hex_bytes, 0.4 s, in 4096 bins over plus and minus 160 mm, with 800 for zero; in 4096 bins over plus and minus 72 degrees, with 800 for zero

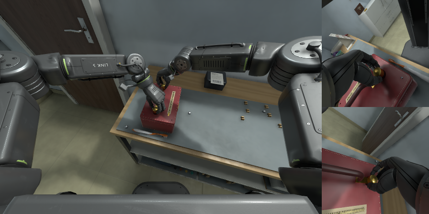R 13 408 461, 1 100 0, -74 1 67, 18, tips 14 23 104, 22 54 104, 2 53 104, -8 34 51, -18 33 46. L -24 409 306, -1 100 0, -83 -1 56, 19, tips 10 -24 105, 20 -56 105, 5 -55 105, -8 -34 51, -18 -33 46. Base. Head 0 52. Camera 1308, 0 79 61, 100 0 0

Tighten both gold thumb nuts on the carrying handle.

8098037F77FB800426D077EB83C7EC7EA7FE8088318007FE8017FF8327FC8008328087FD7FB808803424CE78297CB7F98038178028018147F88018018327FC7FF833800800800800800
